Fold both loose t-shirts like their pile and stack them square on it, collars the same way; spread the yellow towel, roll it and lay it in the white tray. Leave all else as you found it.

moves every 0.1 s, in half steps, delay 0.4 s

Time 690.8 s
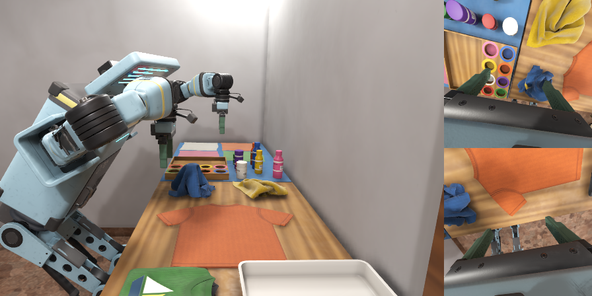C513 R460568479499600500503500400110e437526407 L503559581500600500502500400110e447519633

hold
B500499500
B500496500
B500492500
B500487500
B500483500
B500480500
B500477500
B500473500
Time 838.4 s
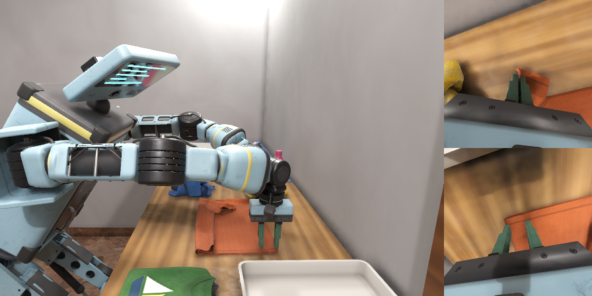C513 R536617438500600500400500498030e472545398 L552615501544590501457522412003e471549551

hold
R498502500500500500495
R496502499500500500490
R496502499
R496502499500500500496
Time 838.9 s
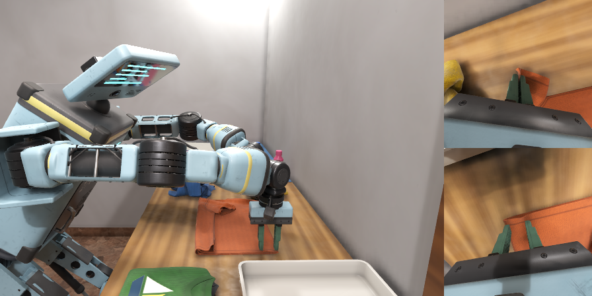C513 R536619438500600500400500498030e472546398 L552615501544590501457522412003e471549551

R496502499
R496504499500500500496
R494504499
R494502499500500500496
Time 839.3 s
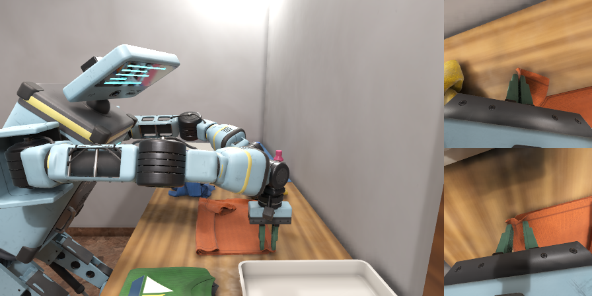C513 R535619438500600500400500497017e472546398 L552615501544590501457522412003e471549551

R494502499
R496504499500500500497
R496504499
R494504499
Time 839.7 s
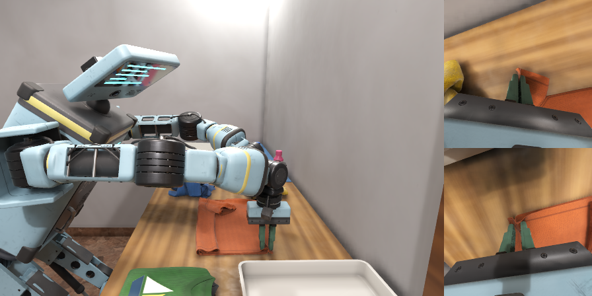C513 R534619438501600500400501497008e471545397 L552615501544590501457522412003e471549551

R494504499
R494504499500500502500
hold
hold
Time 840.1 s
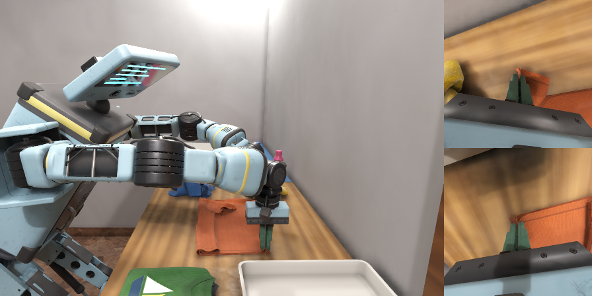C513 R534619438501600500400501497003e471545396 L552615501544590501457522412003e471549551

hold
R498500500501500496500 L494488501504510501500
R496496499499500492500 L486476500508522501500
R494492499500500490500 L484468502510528500500
R494490499500500488500 L482468501510528500500
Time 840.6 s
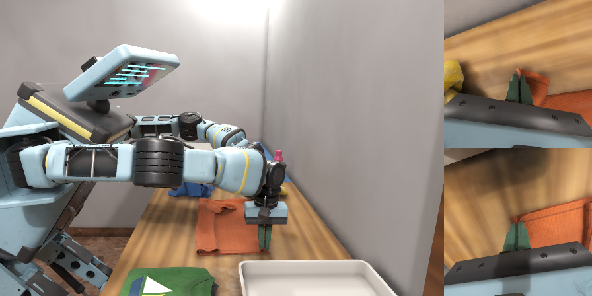C513 R533619438500600500400500497003e471545395 L552615501544590501457522412003e471549551

R494490499500500488500 L480466501510528502500
R494490499500500490500 L478464501510528502500
R494488499502500490500 L476466500508528501500
R494488499502500490500 L476466500508528501500e490470523
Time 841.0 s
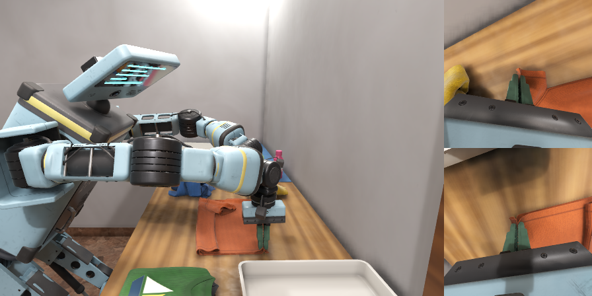C513 R532618438505600500400505497003e470543392 L550611501544590499446526420003e471545554

R494488499500500490500e490480484 L474466500510528500500e489468521
R492488499500500488500 L472466500510530500500e491470521
R492488499500500488500 L470468499510528502500e490480523
R492490499500500490500 L470470499510528502500e488480524
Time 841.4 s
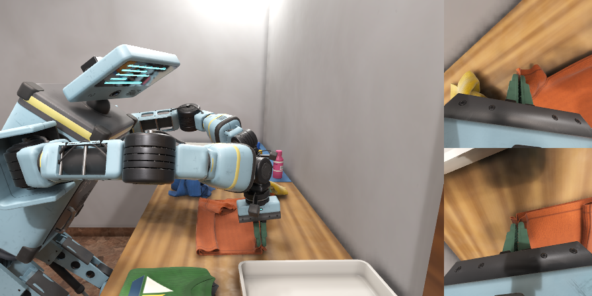C513 R531616438514599501401514497003e467541388 L545603501543590496430531435003e470540560

R492492501500500490500 L468474499510528502500e488480523
R492490499500500490500 L467476501510528500500e488480523
R492492499502500490500 L467480501508528499500e491484521
R492494499502500490500 L467484501508528501500e491488521
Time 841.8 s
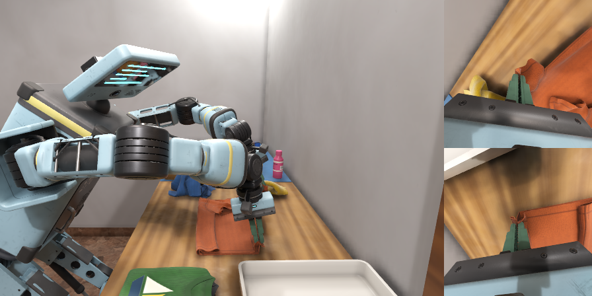C513 R529613438522598501403522497003e465537384 L539596501542590494418535454002e467534564

R492494499500500488500 L466486499510528502500e491490519
R492496499500500488500 L465492501510528502500e491490517
R492496501500500490500 L465496501510528500500e491490517
R490498498500502490500 L465502501510528500500e491492517
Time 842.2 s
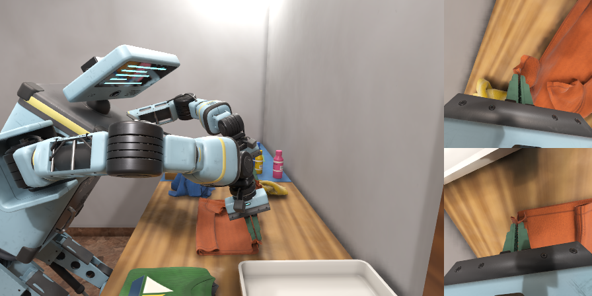C513 R527611438529596501404529497003e463535381 L532591501541591491411538475002e465530569

R492498499500502490500 L466504499510528502500
R492500499500500490500 L466508499510530502500
R492500501500500488500 L467512501510530502500
R492500499502500488500 L467518501508528501500
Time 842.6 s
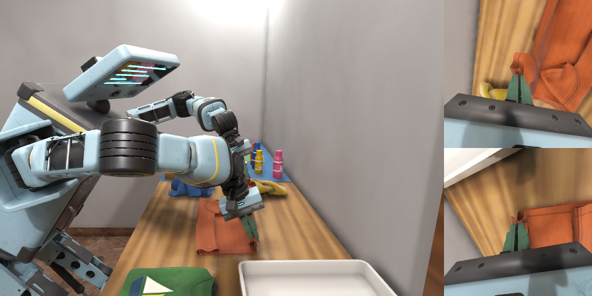C513 R525610438537593501407537497003e461534379 L524589501539592489408538497002e463528573

R492502499502500490500 L467522501508528499500
R492504499500500490500 L467522501510528500500
R492504501500500490500 L470526499510528502500
R494504499500500488500 L472528500510528502500e500502502
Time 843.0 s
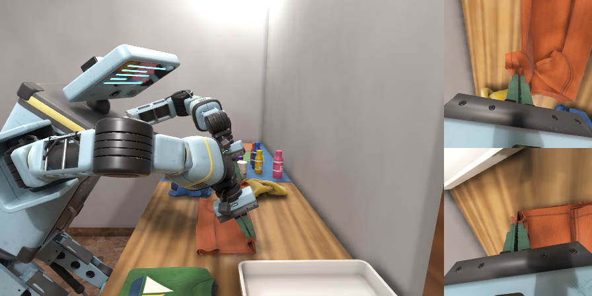C513 R524610438545589501411545498003e459533376 L517590501536593488409538520002e462528576

R494506499500500488500 L472530500510528500500
R492506499500500490500 L474530500510528500500
R494504499500500490500 L476530500510528502500
R494506499500500490500 L478530501508528501500
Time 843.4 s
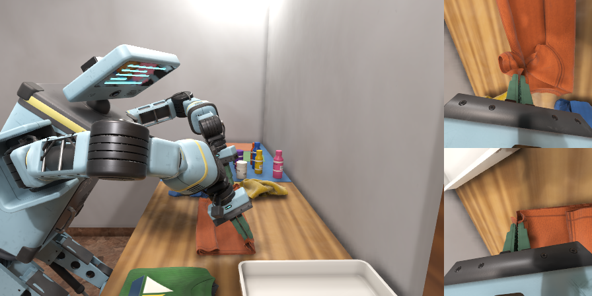C513 R522610438551586502414551498003e458534374 L510595501533593487416535540003e461529579

R494506499502500488500 L480530501508528499500
R496506499502500488500 L482530501510528500500
R496506499500500490500 L482528501510530502500
R496506499500500490500 L484524500508526501500
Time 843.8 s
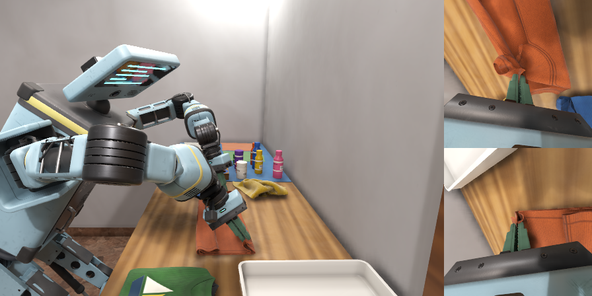C513 R520611438558581502419558498003e457536372 L505602501530594487426532560003e462531579

L492514501506516499500
Le501494494
L500500500
hold
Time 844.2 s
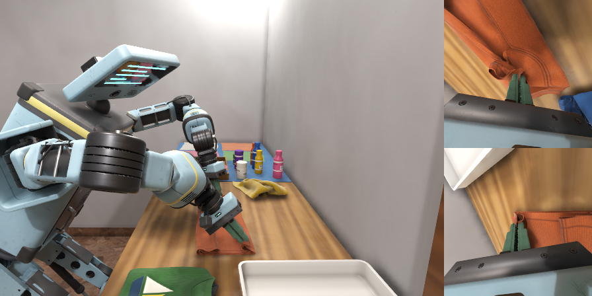C513 R519613437565576502424565498003e457538371 L500608502527595487441527576003e462534580

hold
L512480504497490504500
L525460508493480507500
L533454511493476507500
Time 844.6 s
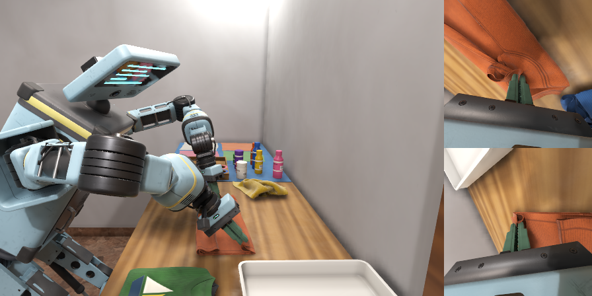C513 R519613437567574502426567498003e457539370 L499610502527596488447525581003e463533579

L533458509493474507500
L535464509495474507500
L535470507495474505500e499486492
L537478508495474505500
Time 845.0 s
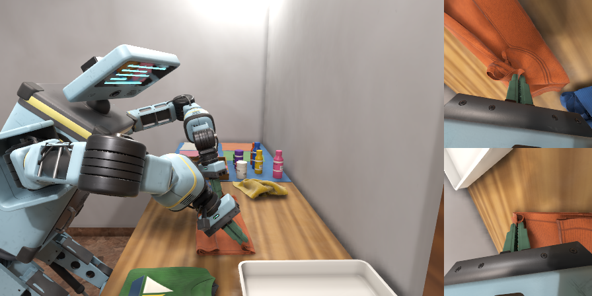C513 R519613437567574502426567498003e457539371 L502606502525596487440526576003e462532580

L538486506493474505500
L542494504493474505500
L548498505493472505500
L552500506495472505500
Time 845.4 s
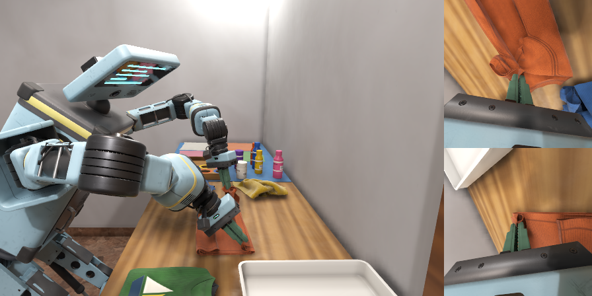C513 R519613437567574502426567498003e457539371 L509598504523597487426525562003e462530579

L554500504495472503500
L552500504494472501500e510506475
L548500505494472501500e510506475
L536500505495472503500e507506479
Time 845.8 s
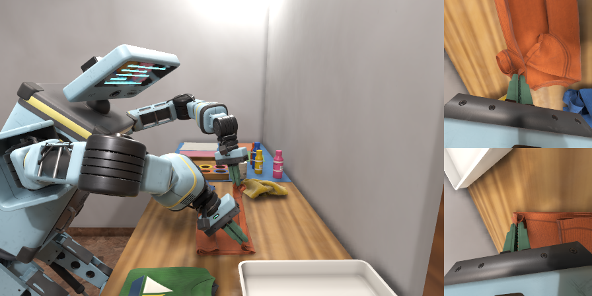C513 R519613438567574502426567498003e457539371 L518596505521597487414525545003e463532576

L524500504495476503500e504502484
L510496503498494500500
L497492504502516498500
L489490504504526499500
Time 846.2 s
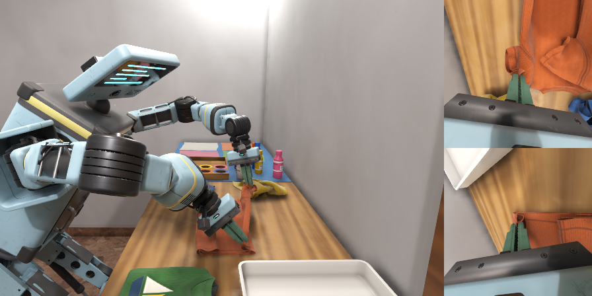C513 R519613438567574502426567498003e457539371 L530596506521597487406524525002e466534571

L485488504504530499500
L481486505505530497500
L477486505505528497500
L475488502504530499500
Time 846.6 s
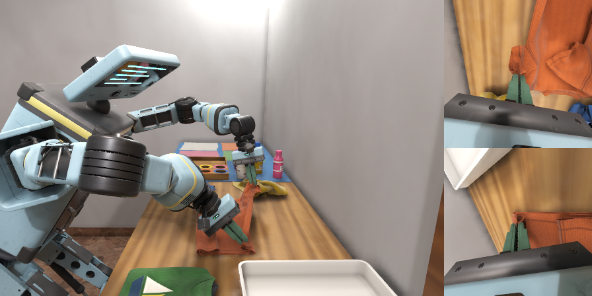C513 R519613438567574502426567498003e457539371 L532595506521597486405523520002e466534569

R500500498 L475492502504530499500
L475498502503530496500e491494521
L474502500501530496500e491494521
L471504502501530496500
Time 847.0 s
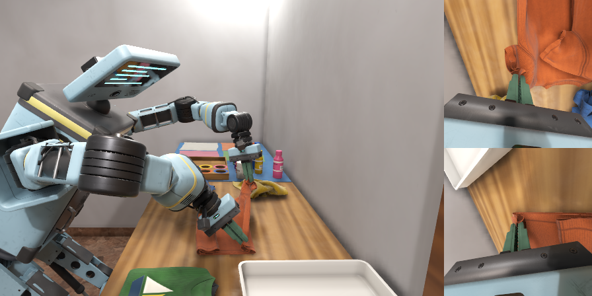C513 R519613438567574503426567498003e457539371 L528593507519597485412524540003e465534573

L469508501503530496500
L469510501503530496500
L468512499501530496500
L468514499501530496500
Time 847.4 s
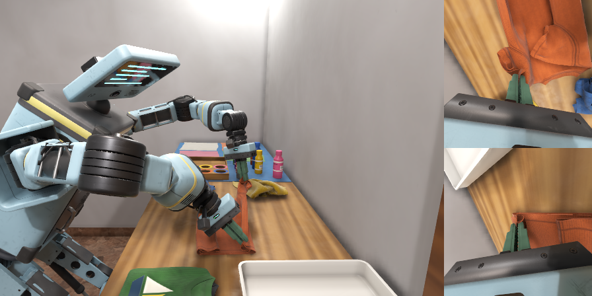C513 R519613438567574503426567498003e457539370 L523592507518597482423525558003e463533577

L470514499500528498500
L472516500498520498500
L474520500495510495500
L474524500495506495500
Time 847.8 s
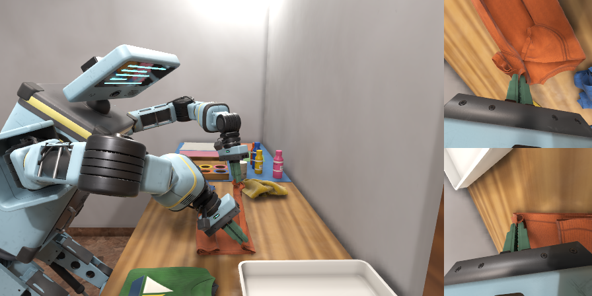C513 R519613437567574502426567498003e457539370 L517594507516596479438527574003e462535581

L474528500494504497500e491508519
Re501492504 L476532500494504497500
L476532500494506497500
L476536500495506495500
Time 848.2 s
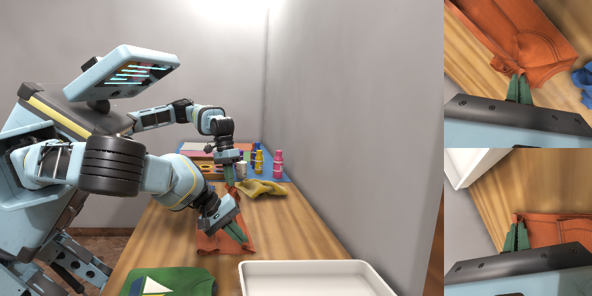C513 R519613437567574502426567498003e457539370 L511598507516595475450530581003e460537586

L478538499495504495500
L486524500496502497500
hold
hold
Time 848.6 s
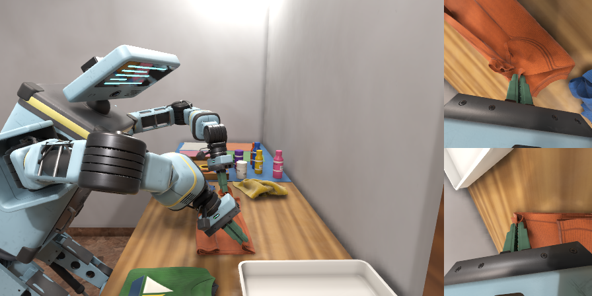C513 R519613437567574502426567498003e457538371 L505604507517594470454535582003e458540590

hold
hold
hold
R498502500
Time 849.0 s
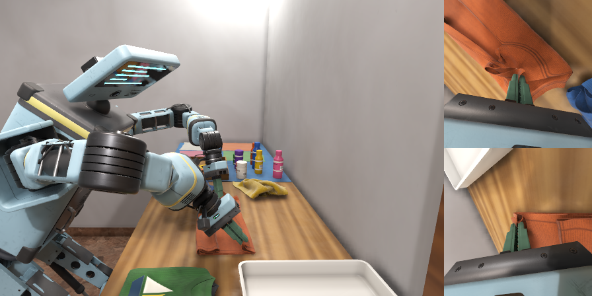C513 R519613437567574502426567498003e457538371 L502609507519593467456538582003e457543593

R494504499500500500505
hold
R498502500500500500508
hold
R498500502500500500507
hold
R496498499
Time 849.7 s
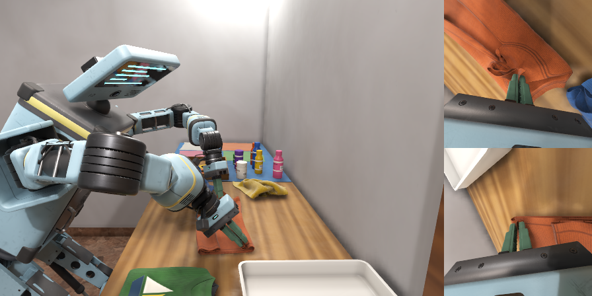C513 R518613437567574502426567498007e457539371 L502609507519593467456538582003e457543593

R488496500
R478492501
R472488500
R472488498
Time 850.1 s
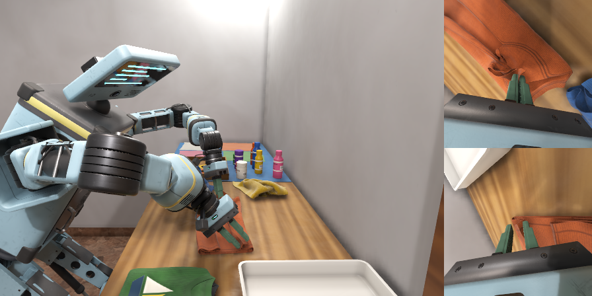C513 R518614437567574502426567498022e457539371 L502609507519593467456538582003e457543593

R472490498
R476490500500502500500
R488484510509508507500
R501478520516514515497
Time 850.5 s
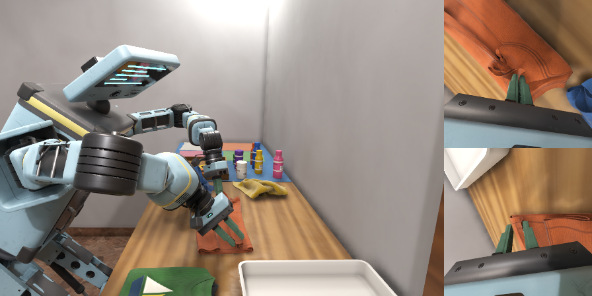C513 R514612437567574502426567498022e455538369 L502609507519593467456538582003e457543593

R508476526519518519500
R510478526521518519500e508482515
R508480528521518519500e508482515
R508480528522518517497
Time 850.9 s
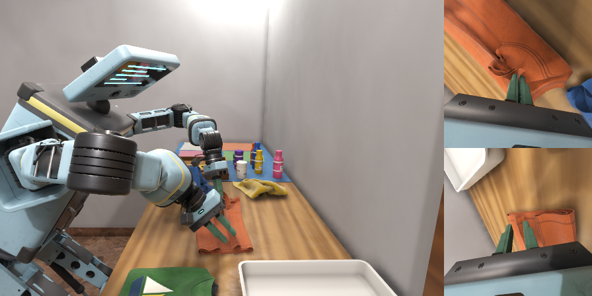C513 R509609438565576503424565502022e454537368 L502609507519593467456538582003e457543593

R508482528522516517500
R508482529521518519500
R508486529519518519500
R508488529519516519497
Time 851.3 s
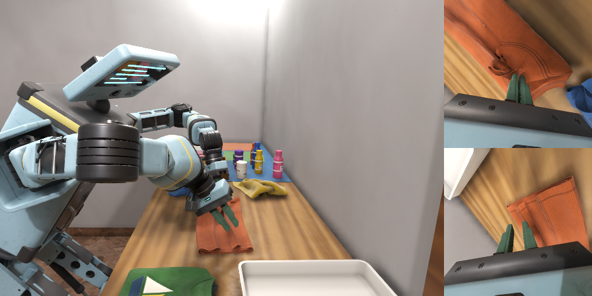C513 R511604444554584506417552522019e456534371 L502609507519593467456538582003e457543593

R506488529522516517500
R506490529522518517500
R506494529521518519500
R505494531519518519497
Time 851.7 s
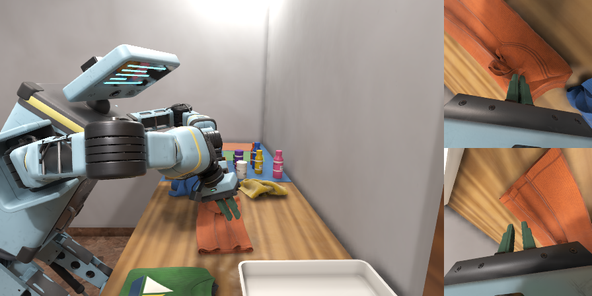C513 R513600450543589513415535540016e458533374 L502609507519593467456538582003e457543593

R505496531520518517500
R505498533520518517500
R505500535517516519500e513504520
R505502535513516520500
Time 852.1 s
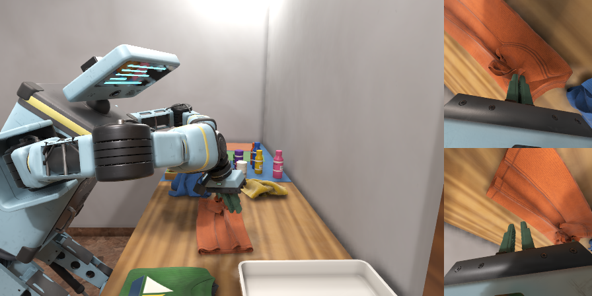C513 R514598456533592522418516555013e460535377 L502609507519593467456538582003e457543593

R506502537511516520500
R504506541511516520503
R504506543511514520503
R504508543511514520503
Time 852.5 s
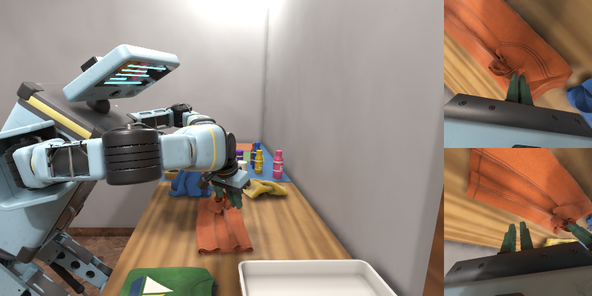C513 R515598463523592531426496567009e463537380 L502609507519593467456538582003e457543593

R504510543511516520495
R504512543511516520494
R504512543511516522500
R504514543511516520500
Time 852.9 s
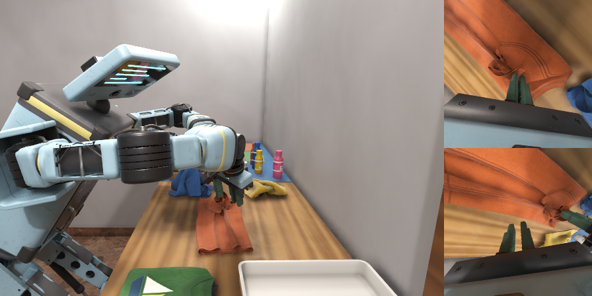C513 R516599472513592536436480574012e467539387 L502609507519593467456538582003e457543593

R504514541511516520500
R504514537511516520495
R503516535511516520500
R501516533513516520500
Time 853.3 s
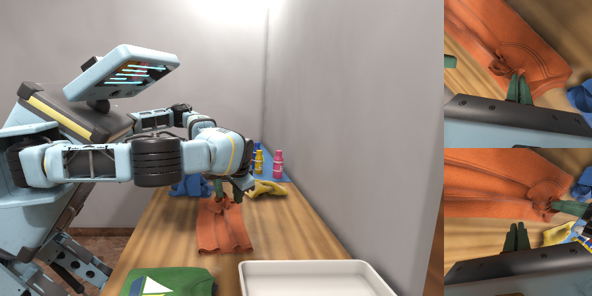C513 R517601482503590543450465579003e471544395 L502609507519593467456538582003e457543593

R500518528513516520500
R501518522509514518500
R501518518506508511500
R500520516
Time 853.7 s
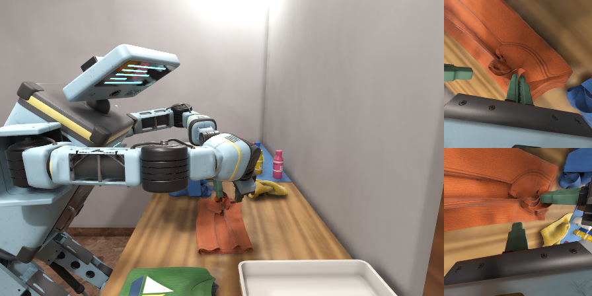C513 R518604490496586550466452581000e473549401 L502609507519593467456538582003e457543593

R500524514
R500528512
R500530510
R501528508
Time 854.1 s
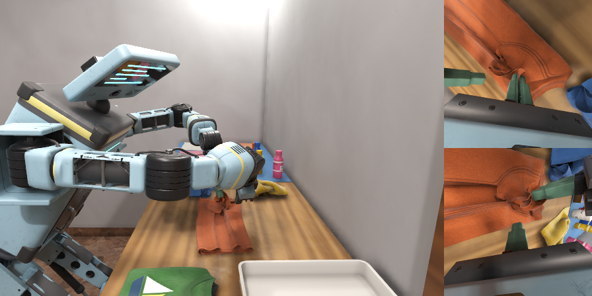C513 R518608495490582557480442579000e474554405 L502609507519593467456538582003e457543593

R499518504
hold
hold
hold
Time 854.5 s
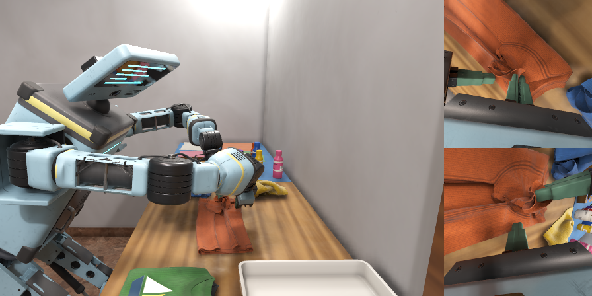C513 R518614498490581557480442579000e474558408 L502609507519593467456538582003e457543593

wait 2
R500502500
R502506500
R500508500
R500506500
R500506500 L496500499501500496500
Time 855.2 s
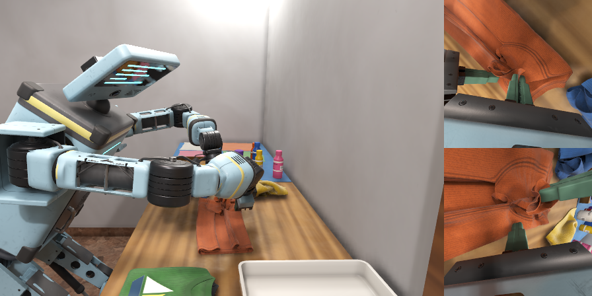C513 R517616498490581557480442579000e474559408 L502609507519593467456538582003e457543593

L490498497500498490500
L484496496500496488500
L481494495500496488500
L479494495500496488500
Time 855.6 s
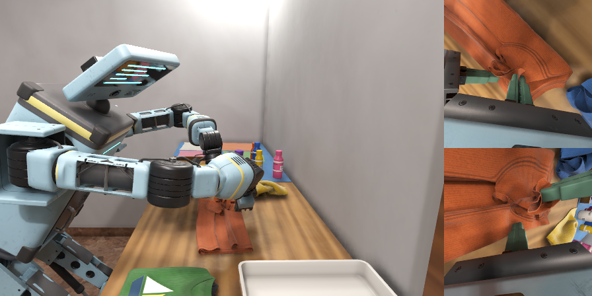C513 R518617498490581557480442579000e474559408 L502609507519593467456538582003e457543593

L479496493500496488500
L483498493500496490500e498488500
L484500496499498492500e498492502
L484502496501498494500
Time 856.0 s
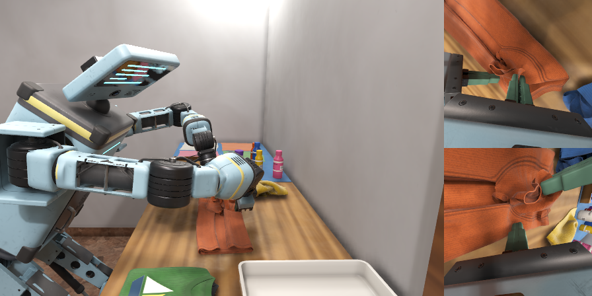C513 R518617498490581557480442579000e474559408 L499608506527591468457541581003e456542594

L484504496501498494500
L486506496501498492500
L486508496499496492500
L486510496499496492500
